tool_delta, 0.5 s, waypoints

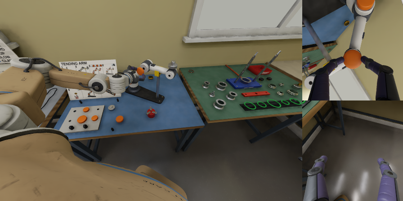R 674 488 39, 61 76 23, 38 -2 -93, 126, tips 0 -74 146, 0 74 147. L -75 342 564, 30 30 90, -76 -50 42, 41, tips 0 29 145, 0 -29 146. Base. Head 28 47. Camera 610, 0 73 68, 100 0 0

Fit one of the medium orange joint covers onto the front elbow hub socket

R500500500t500500500i500500500 L492501518500500500486t500475491i500536485 B500500500 E500500
